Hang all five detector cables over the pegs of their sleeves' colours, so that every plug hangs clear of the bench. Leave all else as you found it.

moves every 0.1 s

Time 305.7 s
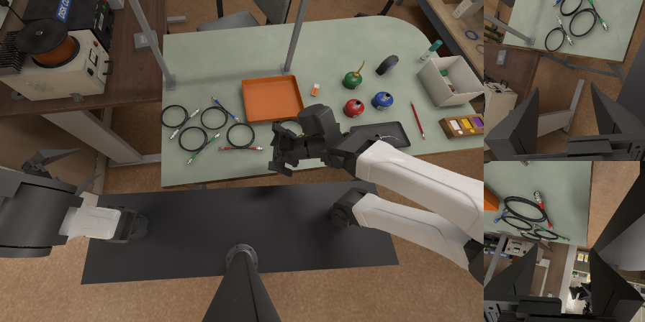C569 R523644310427566517488512401075 L402619295529565571548554431075 E497569

hold
E504490
E513465
E523436
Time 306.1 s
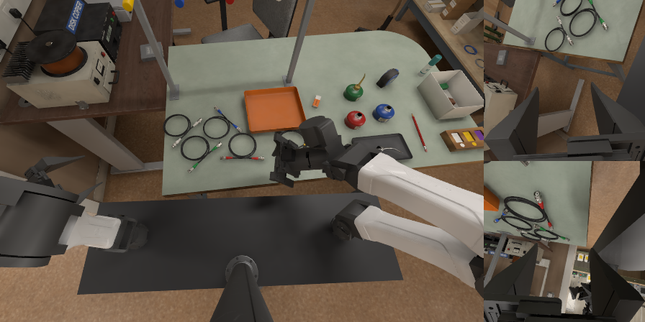C567 R524645309427566518487512402075 L403620296530565570547554430075 E498564

E529417
E528422
E519447
hold
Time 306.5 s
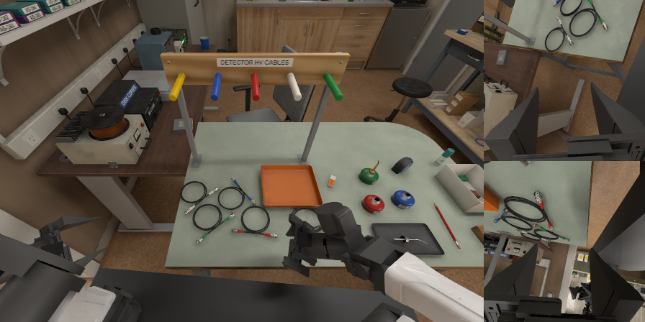C548 R531650296430566527474512404075 L410625299538565566538554425075 E505547

hold
hold
hold
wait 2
R494499507500499500484
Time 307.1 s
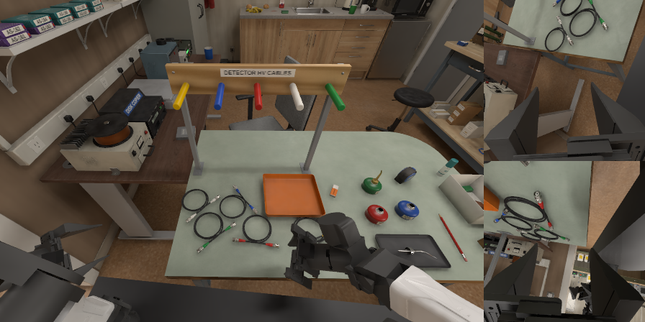C546 R531651300430566528473512404075 L409626303539565565537554424075 E505546

R487497514499499499469
R477495525498498499500
R465488539499497499488
R453482552500495500500
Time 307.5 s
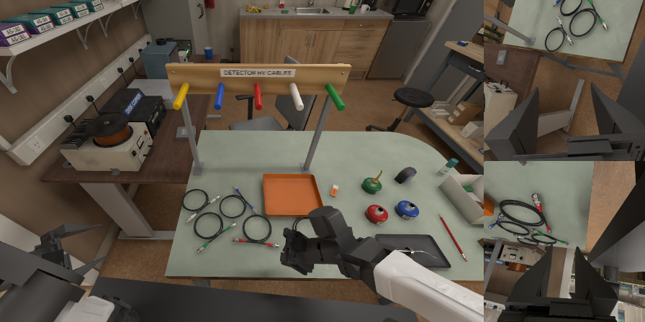C546 R527653303431569522476507403033 L409626303539565565537554424075 E505546

R445482562501495500500
R440485568500494499500
R438490571499494498500
R438496570498494497500
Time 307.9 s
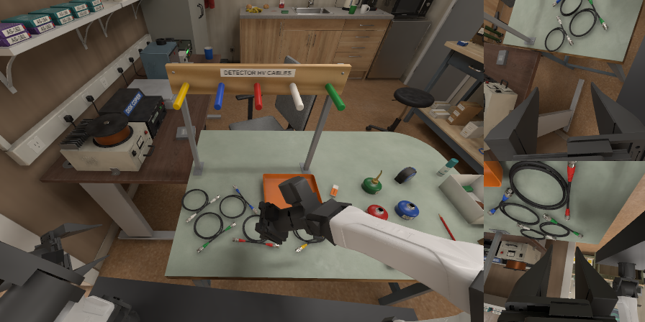C546 R511648321430569519481507402033 L409626303539565565537554424075 E505546

R439503564496493496500
R441512556494492495500
R442522547492491494500
R445528538490490493500
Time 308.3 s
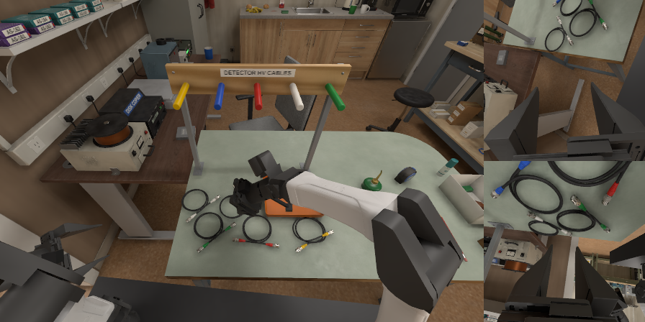C546 R494648340431571515486507401033 L409626303539565565537554424075 E505546

R450531529489490493500
R460531519489491493500
R470527510489492493500
R482522501
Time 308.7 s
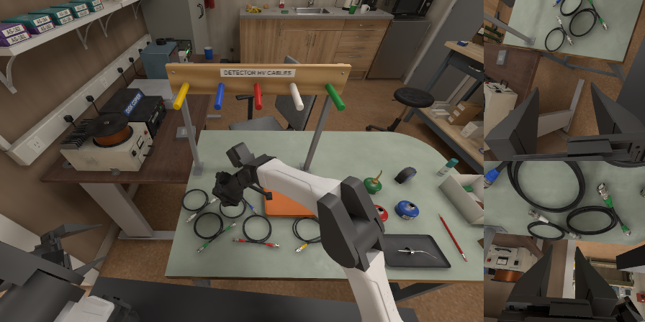C546 R482655349433574507492502400033 L409626303539565565537554424075 E505546

R491516495492495495500
R497511492
hold
R497506495497497499500
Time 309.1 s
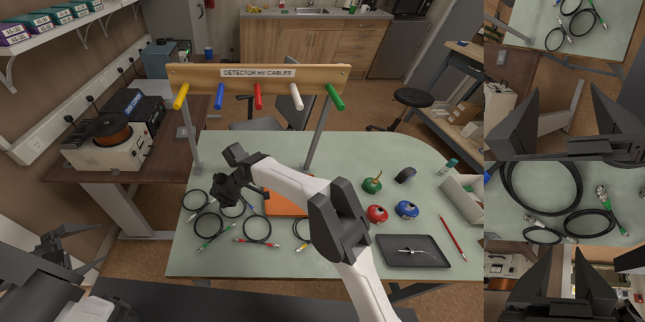C546 R481656349435576502494498400033 L409626303539565565537554424075 E505546

R488509501500500501500
R478514507502502503500
R467524509503504504500
R458533509504505505500
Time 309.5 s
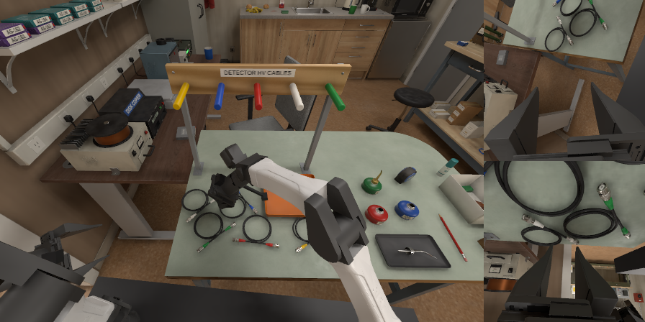C546 R478659349435576503493498400033 L409626303539565565537554424075 E505546

R458541508
R462545505503504503500
R472544504502503502500
R482540504501502501500
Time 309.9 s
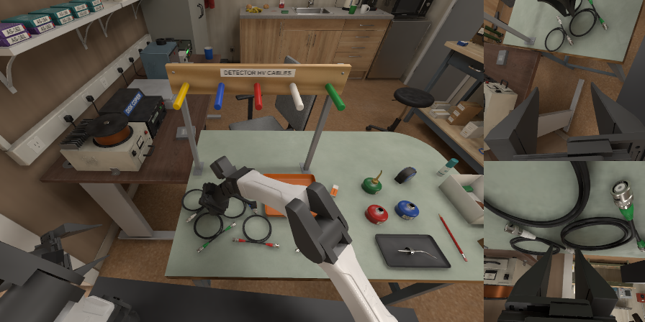C546 R470670348433575504492498400033 L409626303539565565537554424075 E505546

R490534505501502500500
R495528504500502499500
R498523502
R500521499499501498500
hold
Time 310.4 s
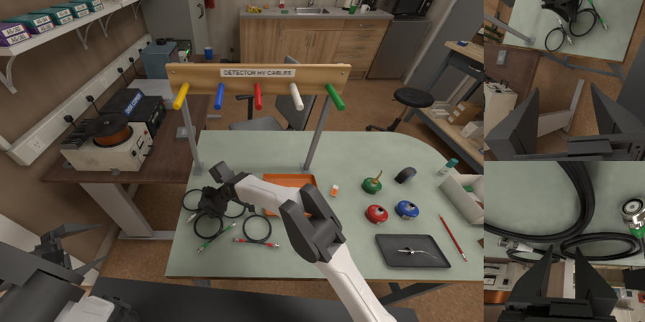C546 R468674349433574505491498400033 L409626303539565565537554424075 E505546

R501521499
hold
hold
R501520499499501498467
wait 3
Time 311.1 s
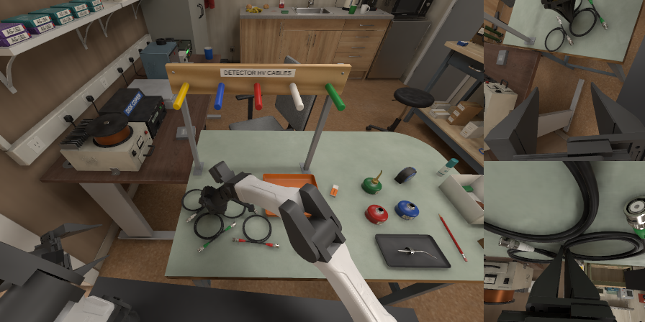C546 R468674349433574505491499400004 L409626303539565565537554424075 E505546

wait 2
R502517496 L501500501500501501500
R502510493499501498500 L502501502501503503500
R503501490501501498500 L503502504502505507494
R504490487502502499500 L505504506503508511500
R506475485504503499500 L507505508505512516494
